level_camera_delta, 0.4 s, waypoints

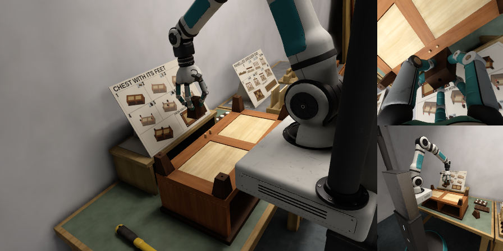R -22 403 968, 9 99 -7, -83 11 54, 33, tips 0 -26 146, 36 -12 146, 13 20 145, -12 20 146, -33 -11 146. Base. Camera 1457, -5 46 89, 99 11 0

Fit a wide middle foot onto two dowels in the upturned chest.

R520546526500507498485t500523487i469507485m503478490r500473487l531508484
